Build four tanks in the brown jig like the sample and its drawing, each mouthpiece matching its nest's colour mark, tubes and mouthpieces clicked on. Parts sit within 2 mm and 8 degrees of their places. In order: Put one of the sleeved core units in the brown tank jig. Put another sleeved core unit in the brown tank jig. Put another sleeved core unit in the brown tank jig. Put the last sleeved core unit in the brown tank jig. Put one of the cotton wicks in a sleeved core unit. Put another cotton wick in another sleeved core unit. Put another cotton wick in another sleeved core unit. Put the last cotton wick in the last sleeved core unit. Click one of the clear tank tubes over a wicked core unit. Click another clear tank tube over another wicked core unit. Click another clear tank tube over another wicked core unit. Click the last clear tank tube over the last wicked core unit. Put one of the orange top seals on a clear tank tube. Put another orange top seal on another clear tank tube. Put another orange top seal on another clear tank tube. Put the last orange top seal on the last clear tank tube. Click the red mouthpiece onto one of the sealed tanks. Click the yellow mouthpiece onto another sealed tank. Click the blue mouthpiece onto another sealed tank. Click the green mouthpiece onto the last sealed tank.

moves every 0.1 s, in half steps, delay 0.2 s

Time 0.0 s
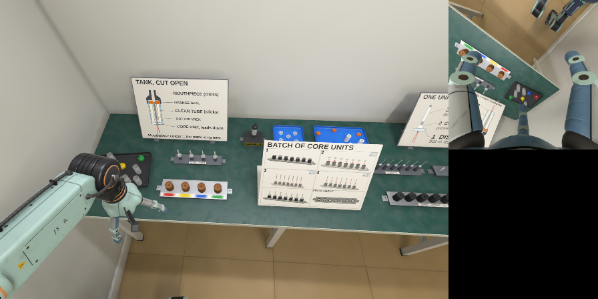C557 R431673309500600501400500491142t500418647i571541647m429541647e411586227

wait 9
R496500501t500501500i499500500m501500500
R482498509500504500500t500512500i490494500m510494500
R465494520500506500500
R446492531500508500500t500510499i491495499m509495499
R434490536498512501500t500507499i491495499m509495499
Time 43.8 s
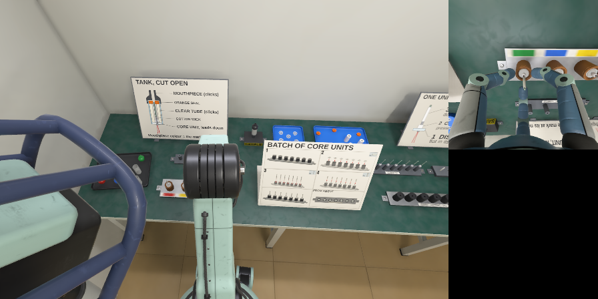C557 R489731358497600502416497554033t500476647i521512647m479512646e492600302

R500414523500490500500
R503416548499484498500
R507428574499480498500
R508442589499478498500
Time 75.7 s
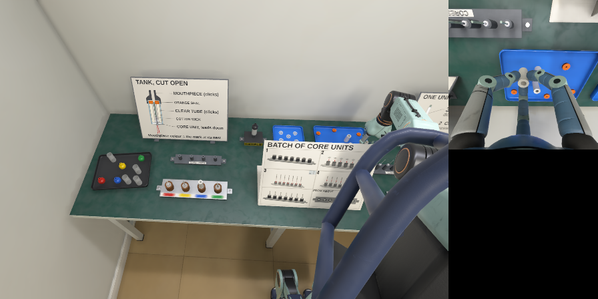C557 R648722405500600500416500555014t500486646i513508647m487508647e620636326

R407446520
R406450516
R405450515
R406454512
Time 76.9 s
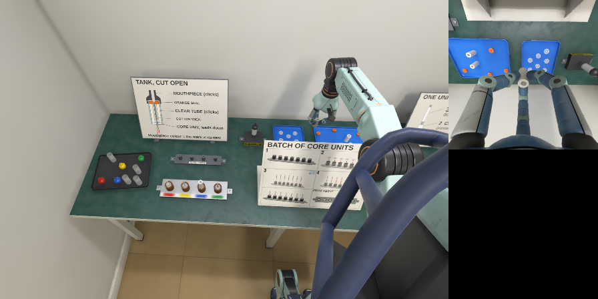C557 R585692410500600500416500554014t500486646i513508647m487508647e591626323

R398468479
R399470476
R401474471
R404478466500500500500
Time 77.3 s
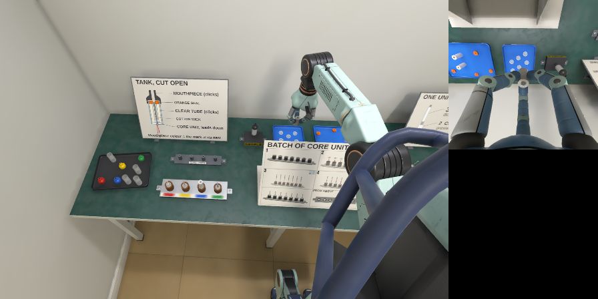C557 R563685405500600500416500554014t500486646i513508647m487508647e581623320

R402480462
R403482458
R404486455
R407490452
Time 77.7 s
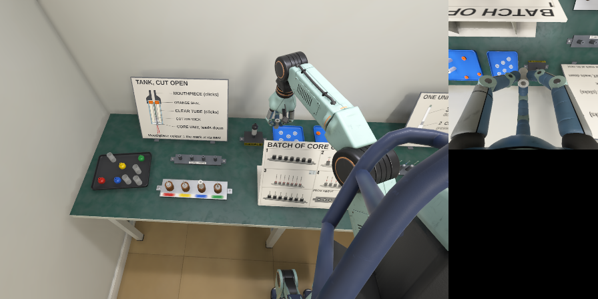C557 R541680397500600500416500555014t500486646i513508647m487508647e572621316

R407496447
R408500443
R411508440
R415514438
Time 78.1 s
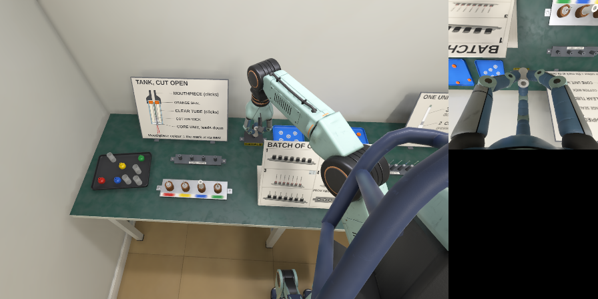C557 R521679385500600500416500554014t500486646i513508647m487508647e564618310

R420524436
R422534435
R430544439
R436558443
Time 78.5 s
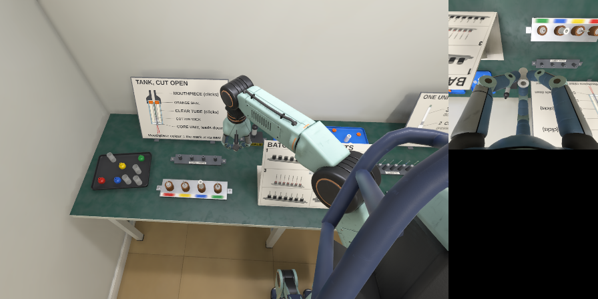C557 R502684371500600500416500554014t500486646i513508647m487508647e557616304

R447574450
R459588460
R472588472
R486576486
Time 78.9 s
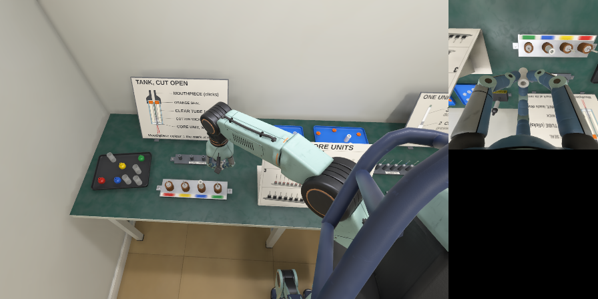C557 R490700360500600500416500555014t500486646i513508647m487508647e551618302

R493558494
R499536498
R500520500
R500510500
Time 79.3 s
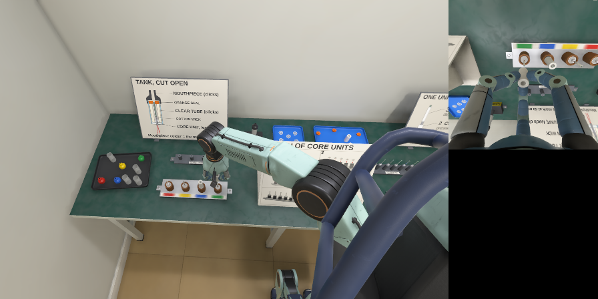C557 R488713358500600500416500555014t500486646i513508647m487508647e549621303

R500504500
hold
hold
R500500500
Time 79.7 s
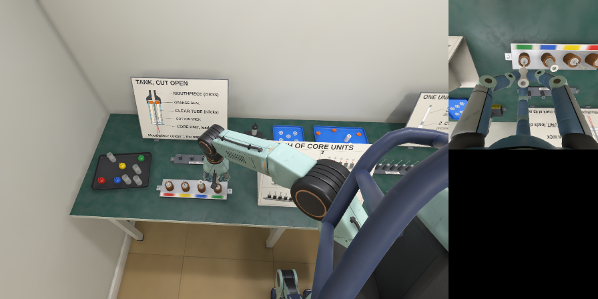C557 R488715358500600500416500555014t500486646i513508647m487508647e549621303

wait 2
R497506499504500500500
R495510498509500501500
R497510497
R500510500
R501514502
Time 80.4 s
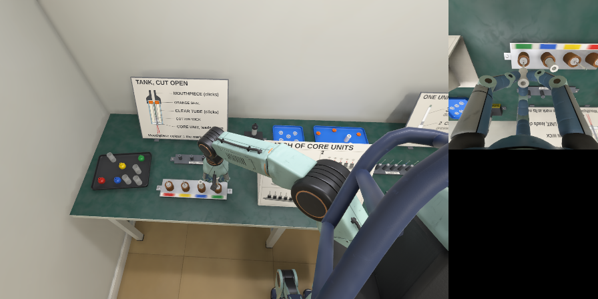C557 R488716357499600503416498554014t500486646i513508647m487508647e548621302

R501514502
R500518500
R502524499
R500528500
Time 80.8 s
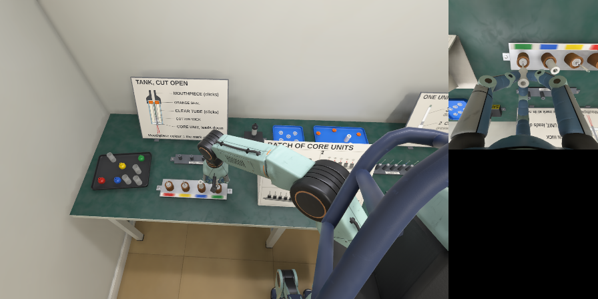C557 R488719358499600504416497555014t500486646i513508647m487508647e548622303

R500528500
R500526500
R500524500
R500520500
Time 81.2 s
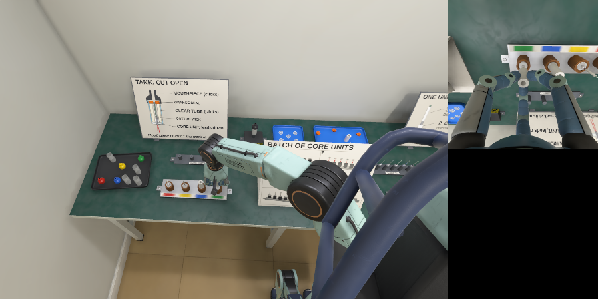C557 R488725358500600503416498555014t500486646i513508647m487508647e547624304

R500514500
R500508500
R500504500
Rt500505498i493496497m508495496
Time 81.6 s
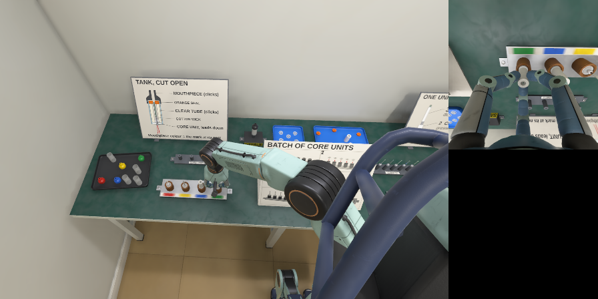C557 R488729358499600504416498555014t500486646i513508647m487508647e546626305

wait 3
Rt500504498i495497497m506496497
Rt500501499i498499499m502499499
Rt500499500i501501500m499501500
Rt500497500i503502500m497502500
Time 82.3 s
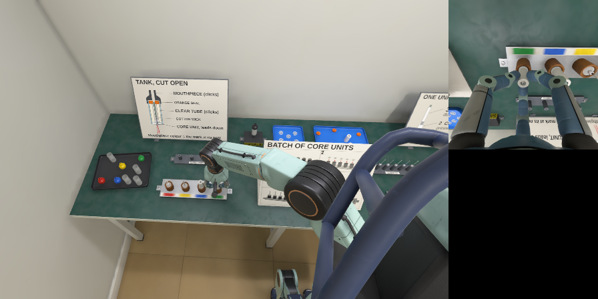C557 R488729358499600504416498555014t500485647i513508647m486507647e546626305

Rt500495500i504503500m496502500
Rt500491500i508504500m493504500
Rt500493500i506503500
Rm497502500
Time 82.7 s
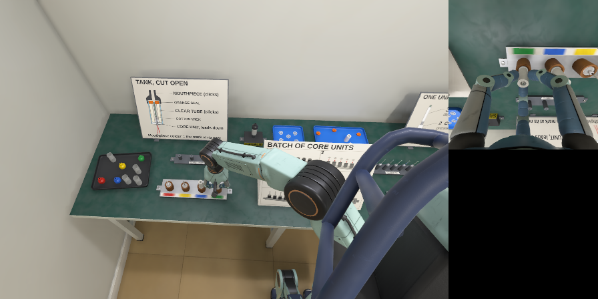C557 R488729358499600504416498555023t500481647i516510647m483509647e546626305

Rt500499500
hold
R500498500
R500478500
R500452500
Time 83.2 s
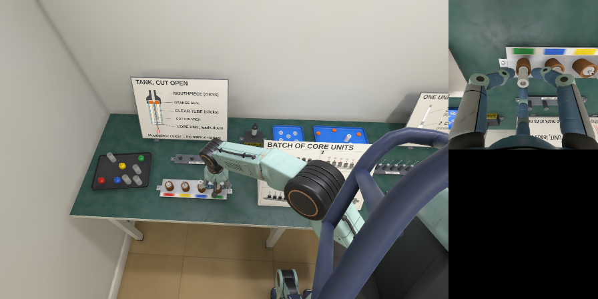C557 R488729358499600504416498555033t500475647i521512647m479512647e546626305

R502426499500498500500
R505406502500494500500
R515396505500494500500
R524396508500494500500
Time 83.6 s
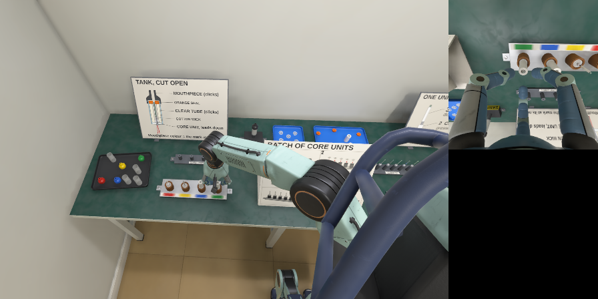C557 R488714358499600504415497553033t500475647i522512647m479512647e549619302

R535398513497494499500
R544404515497494499500
R556414519499492498500
R568422521499492498500
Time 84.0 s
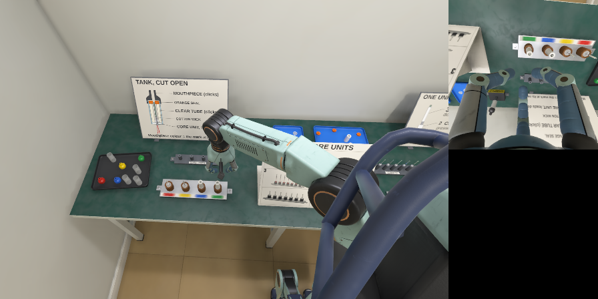C557 R496691360499600503413497549033t500475647i522512647m479512647e557611298

R576432525497494499500
R584442530499494498500
R591454532499494498500
R596462532500494500500
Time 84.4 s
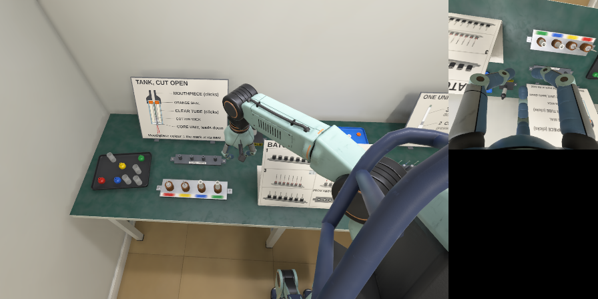C557 R512676366499600503410498544033t500475647i522512647m479512647e567605296

R598472533500494500500
R600480533499494498500
R600488533499494498500
R603496534499492498500
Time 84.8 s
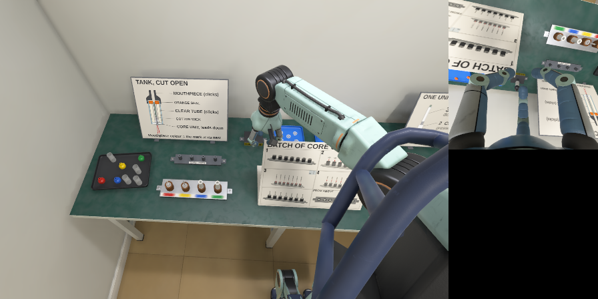C557 R534669373499600503408498540033t500475647i522512647m479512647e576602296

R603502534499492498500
R601508535499494498500
R600512533499494498500
R600518533499494498500
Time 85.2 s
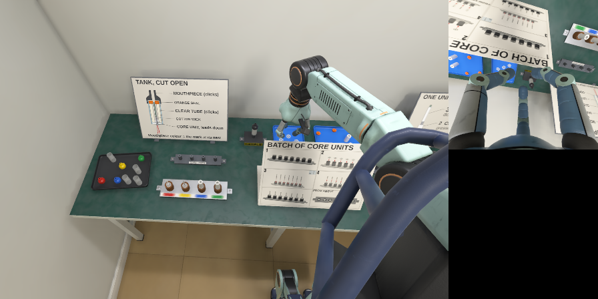C557 R556669381499600502406498534033t500475647i522512647m479512647e584601297

R598522533499494498500
R599526535500494500500
R598528533500494500500
R597534531501494497500
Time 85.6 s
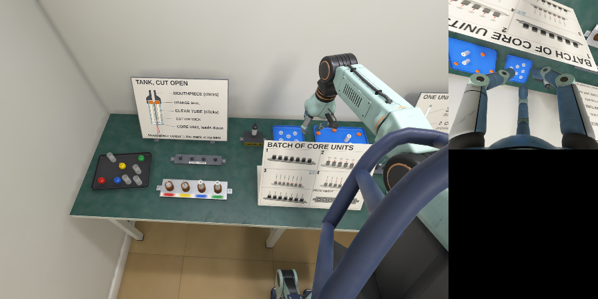C557 R578674388499600501405498530033t500475647i522512647m479512647e591604302

R593538531501494497500
R593542531499492498500
R593546531500492500500
R591548532502494499500
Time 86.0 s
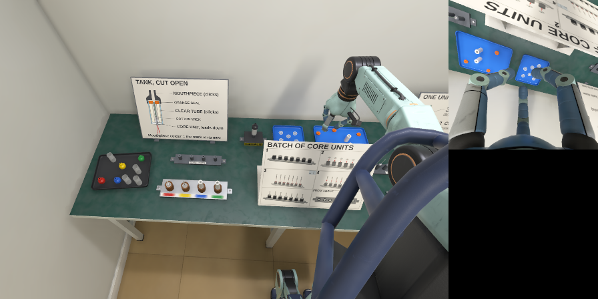C557 R600682395499600501403499525033t500475647i522512647m479512647e598609309

R588552529501494497500
R585558528499494498500
R582564529500494500500
R579568528502494499500
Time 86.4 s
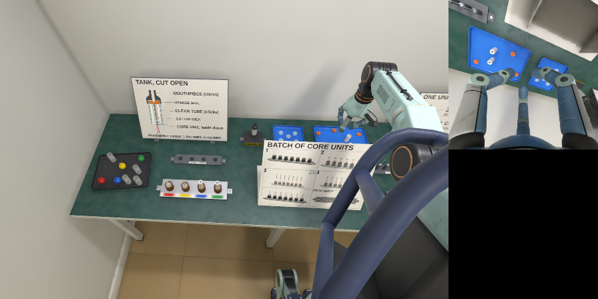C557 R619694402499600500402499520033t500475647i522512647m479512647e606618317

R573574524501494497500
R566580522499494498500
R557588521500494500500
R547592516502492499500
